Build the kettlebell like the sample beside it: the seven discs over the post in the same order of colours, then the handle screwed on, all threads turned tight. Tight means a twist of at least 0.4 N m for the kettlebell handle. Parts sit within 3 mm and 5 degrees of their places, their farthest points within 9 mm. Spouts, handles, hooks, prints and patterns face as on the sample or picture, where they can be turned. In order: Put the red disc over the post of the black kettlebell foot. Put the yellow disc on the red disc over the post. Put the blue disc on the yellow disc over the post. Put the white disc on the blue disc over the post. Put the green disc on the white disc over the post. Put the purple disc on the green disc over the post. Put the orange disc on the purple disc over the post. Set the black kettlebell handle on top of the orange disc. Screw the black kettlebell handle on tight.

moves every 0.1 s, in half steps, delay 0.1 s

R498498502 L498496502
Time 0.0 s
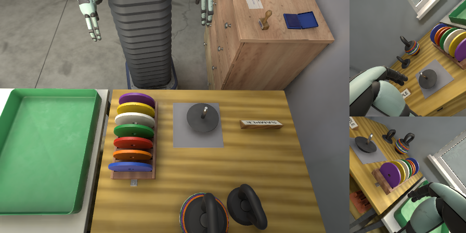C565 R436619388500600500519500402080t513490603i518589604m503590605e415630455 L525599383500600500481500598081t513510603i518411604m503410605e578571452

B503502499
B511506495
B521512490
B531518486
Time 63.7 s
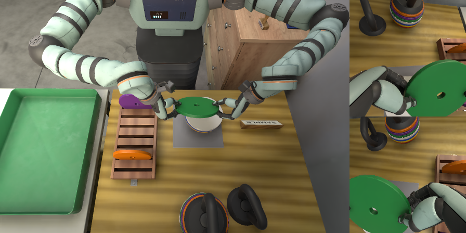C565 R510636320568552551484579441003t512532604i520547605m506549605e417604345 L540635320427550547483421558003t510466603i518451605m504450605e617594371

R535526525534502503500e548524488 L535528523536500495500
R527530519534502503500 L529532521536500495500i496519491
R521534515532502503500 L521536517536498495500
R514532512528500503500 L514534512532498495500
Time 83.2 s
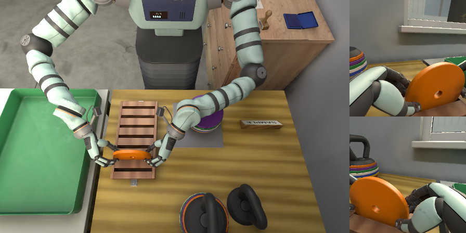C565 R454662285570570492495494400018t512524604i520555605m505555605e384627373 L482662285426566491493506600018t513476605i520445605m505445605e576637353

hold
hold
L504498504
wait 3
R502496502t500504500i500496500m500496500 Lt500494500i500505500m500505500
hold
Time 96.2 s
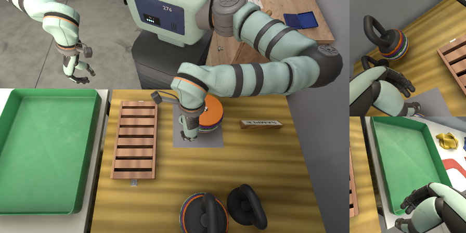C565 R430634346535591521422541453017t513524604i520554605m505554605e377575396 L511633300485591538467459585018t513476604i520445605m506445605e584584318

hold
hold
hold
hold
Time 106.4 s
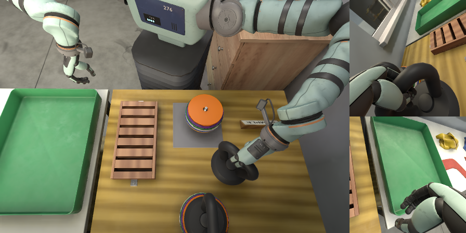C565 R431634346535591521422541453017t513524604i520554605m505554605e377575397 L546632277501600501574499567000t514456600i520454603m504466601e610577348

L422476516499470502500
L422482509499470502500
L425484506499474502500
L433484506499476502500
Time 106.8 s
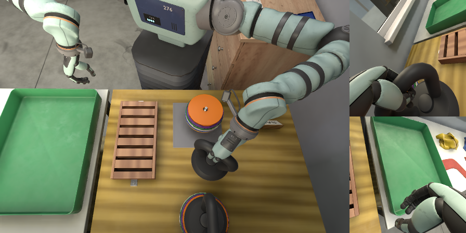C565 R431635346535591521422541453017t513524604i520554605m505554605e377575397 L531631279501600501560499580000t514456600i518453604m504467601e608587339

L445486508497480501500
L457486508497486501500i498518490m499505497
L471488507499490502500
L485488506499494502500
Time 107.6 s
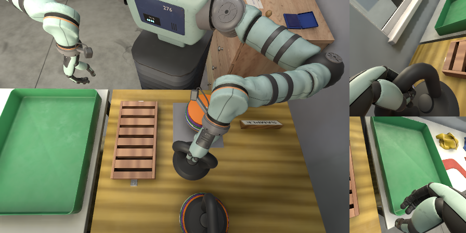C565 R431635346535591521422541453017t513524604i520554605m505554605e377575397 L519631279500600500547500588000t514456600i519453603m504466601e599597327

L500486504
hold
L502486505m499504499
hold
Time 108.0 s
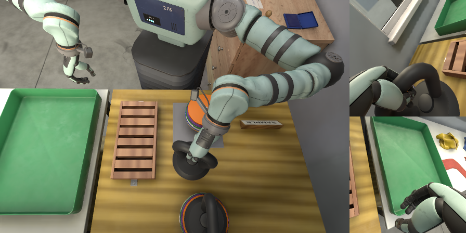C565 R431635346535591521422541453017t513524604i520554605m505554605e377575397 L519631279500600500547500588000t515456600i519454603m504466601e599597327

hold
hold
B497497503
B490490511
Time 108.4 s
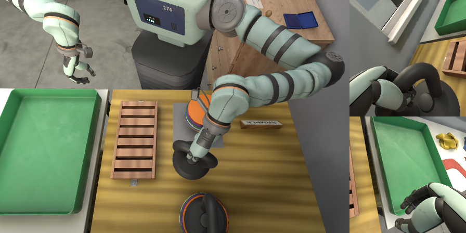C565 R431635346535591522422541453017t513524604i520554605m505554605e377575397 L519631280500600500547500588000t515456600i520454603m505466601e599597328

Li496520488m499503499 B480480522
B471470532
B464463539
B461460543
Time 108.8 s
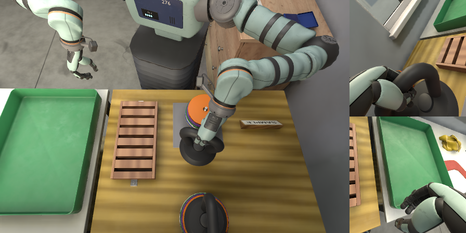C565 R432635353533591524425541447017t513524604i520554605m505554605e375575400 L525631294500600500540500592000t515456600i520454603m505466601e601596344

B461460544
B464462541
Lm499502500 B470468534
B478478525
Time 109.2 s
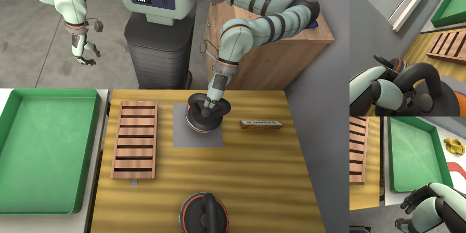C565 R432634368530591528433541438017t513524604i520554605m505554605e370575405 L532630321500600500528500596000t515456600i520454603m505466601e601597380

Li496520488m500503499 B488488513
Lm500508495
Lt507476483m500510494
Lm500508495
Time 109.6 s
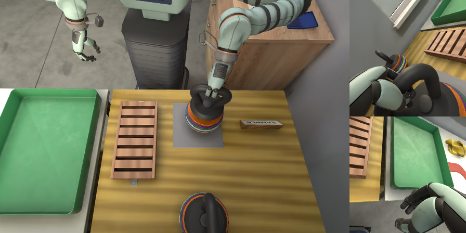C565 R432635370529591529435541436017t513524604i520554605m505554605e368575407 L533631327500600500524500597000t513455599i519456602m504466601e600597392

Lm500505498
Lm500503500
hold
hold
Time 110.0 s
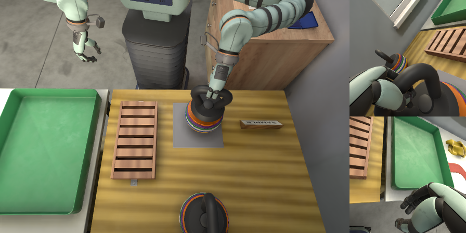C565 R432634371529591529435541436017t513524604i520554605m505554605e368575407 L534630328500600500524500597000t513455599i519455602m504467601e600596393

hold
hold
hold
L497488506
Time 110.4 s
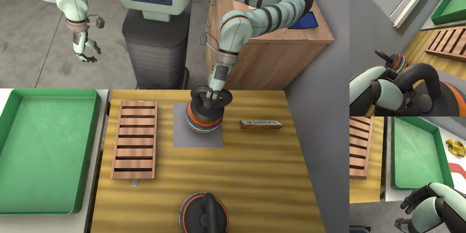C565 R432635370529591529435541436017t513524604i520554605m505554605e368575407 L534631327500600500524500597000t513455599i519456602m504467601e600597393

L496490507
L497496506499500501500
L497500506499500504500
L497502506
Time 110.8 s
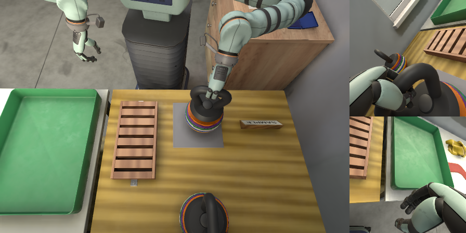C565 R432635371529591529435541436017t513524604i520554605m505554605e368575407 L533633327498600500524500597000t513455599i519456602m504467601e601597393

L499502504
L497500503i497519488m500503499
L497496503
L499492504499508499500
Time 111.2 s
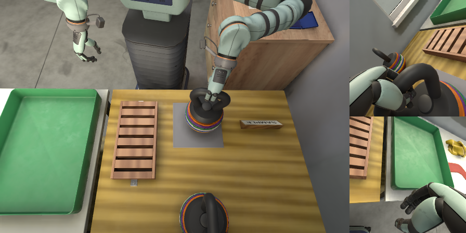C565 R432634371529591529435541436017t513524604i520554605m505554605e368575407 L533635327498600500524501597000t513455599i519456602m504467601e601598394

L499492504500518500500
L499492504500526500500
L500490503500528500500
L497490503500518500500
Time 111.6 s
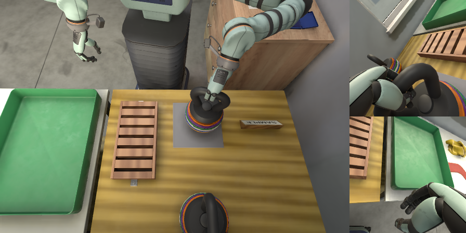C565 R432635371529591529435541436017t513524604i520554605m505554605e368575407 L534635327498600501541500591000t513455599i519456602m504467601e602599395

Lt507475482m500502500
hold
L497490503
L497500503t506481488i498515492m500501500
L497500503496500502500t502493497i499505498
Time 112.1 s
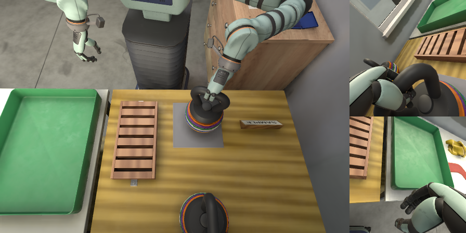C565 R432634371529591529435541436017t513524604i520554605m505554605e368575407 L534635327497600500543501590000t513455599i519455602m504467601e602599395

L497498503493500502500t500501500i500499500m500499500
L497498503493500502500t500502500m500498500
L497498503494500503500t500502500i500500499m500497500
L497496503493500504500t500503500i500500499m500496501
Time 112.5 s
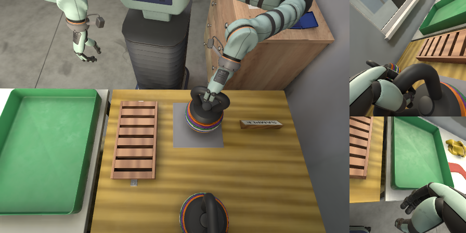C565 R432635371529591529435541436017t513524604i520554605m505554605e368575407 L533635327495600495543506590000t514456599i519451603m504467600e603599397

L497496503492500503500t499509502i500495500m499490503
L499496501492500503500t499522505i501487502m499478505
L499494501492500503500t498532505i501481502m500464504
L499496501493498502500t499530504i500478502m501472503
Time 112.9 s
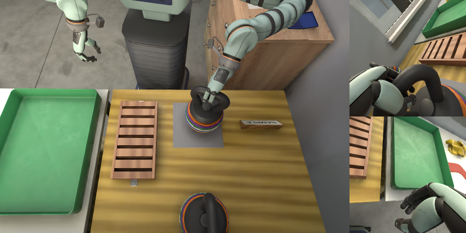C565 R432635371529591529435541436017t513524604i520554605m505554605e368575407 L533635327492599489543513589018t513473603i520440605m503447604e604599399

L499496501493498502500t500524502i500478501m502477501
L499496501493500504500t500520501i500480500m501482501
L499496501493500504500t500518500i500486499m501482501
L500492503493498502500t500515498i500492498m500485500
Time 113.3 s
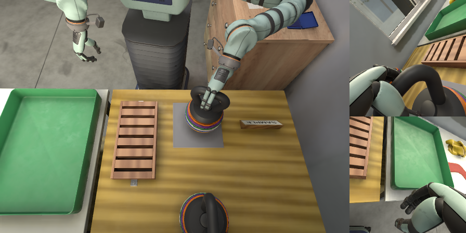C565 R432635371529591529435541436017t513524604i520554605m505554605e368575407 L533635326490598484542519589073t513502605i520414605m505419606e605599401

L502492504494494500500
L504488504493488502500t500504499
L507484504490482502500
L507482504489478500500
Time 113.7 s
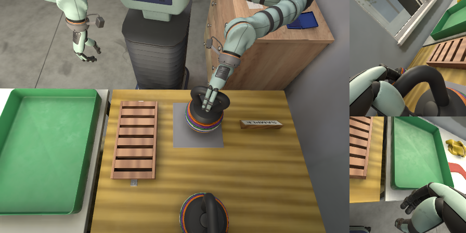C565 R432635371529591529435541436017t513524604i520554605m505554605e368575407 L534633326491597478534524591081t513511603i520414605m505410605e606597402

L509482505486476500500
L509480505485474502500
L509480505486474500500
L510480504486474500500
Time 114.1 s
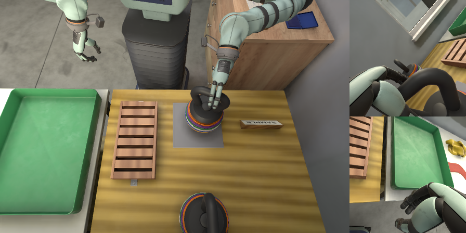C565 R432634371529591529435541436017t513524604i520554605m505554605e368575407 L536630326495594466516534593081t513511603i520414605m505410605e606597402

L509480503485474502500
L507480504486476500500
L507480504487476502500
L506484505489482500500
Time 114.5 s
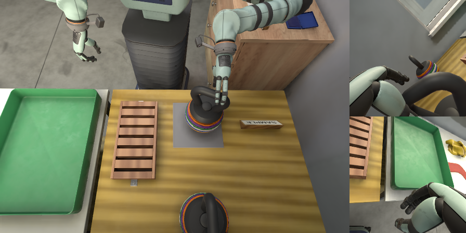C565 R432634371529591529435541436017t513524604i520554605m505554605e368575407 L538626326501590456497544590081t513510603i520414605m505410605e605600400

L504488504493488499500
L500492503497494500500
hold
hold
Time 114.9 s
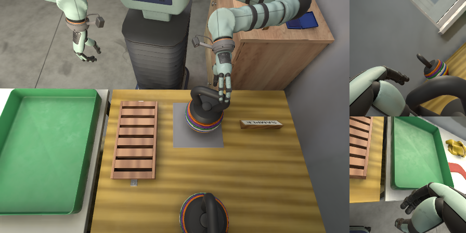C565 R432634371529591529435541436017t513524604i520554605m505554605e368575407 L539624326504588453492547588081t513510603i520414605m505410605e604601399

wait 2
L500498503
L501498501
hold
L499498501
hold
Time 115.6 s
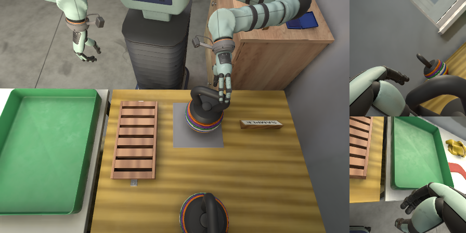C565 R432634371529591529435541436017t513524604i520554605m505554605e368575407 L539625326504588453493547588081t513510603i520414605m505410605e604601399

hold
L517496491
L530496476
L532496454
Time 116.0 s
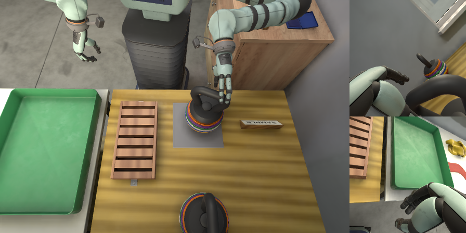C565 R432634371529591529435541436017t513524604i520554605m505554605e368575407 L541625324504588453493547588081t513510603i520414605m505410605e605600401

L523496434
L496496428
L468498432
L442500448
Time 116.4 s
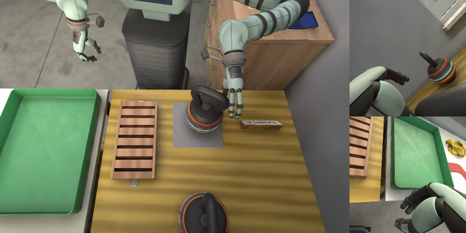C565 R432634371529591529435541436017t513524604i520554605m505554605e368575407 L544625310504589454493547588081t511513602i520414605m505410605e600608392

L424496473t502497501
L421494508t502498501
L428494536t503498501
L448496561t502500500e478510482
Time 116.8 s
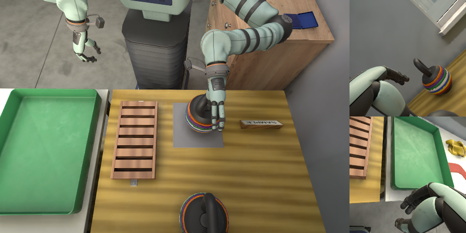C565 R432635371529591529435541436017t513524604i520554605m505554605e368575407 L528625307504588454493547588081t512509604i520414605m505410605e589615381

L473496576t501501500
L504498578t500503499
L534498570t499503499
L560500550
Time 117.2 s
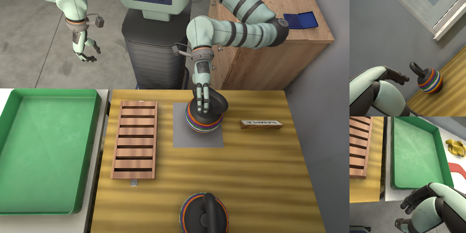C565 R432635371529591529435541436017t513524604i520554605m505554605e368575407 L525625322504588453493548588081t514509604i520414605m505410605e594613385

L573500527t498502499
L576498497
L568496468
L548496443t497501500
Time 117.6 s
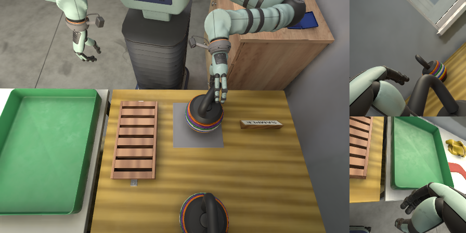C565 R432634371529591529435541436017t513524604i520554605m505554605e368575407 L540625325504588453493547588081t514511603i520414605m505410605e605603400

L524496430
L495496427t498498501
L464498433t499496501
L439498454t500496501
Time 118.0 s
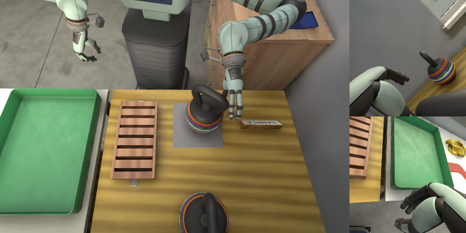C565 R432634371529591529435541436017t513524604i520554605m505554605e368575407 L543625309504589454492546588081t511513602i520414605m505410605e599610391

L423496480t501497501e441534437
L423494513t502498501e450524451
L429494541t503499501e461522466
L451496564t503500500e481516485
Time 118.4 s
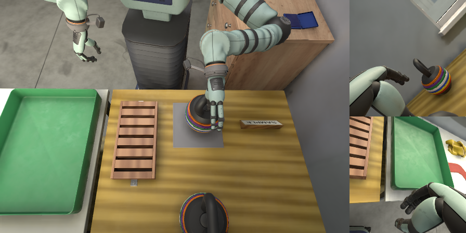C565 R432635371529591529435541436017t513524604i520554605m505554605e368575407 L528625307504588453493547588081t511509604i520414605m505410605e588616381

L477498577t502501500e500506503
L510498577t501503499
L539496569
L562500547
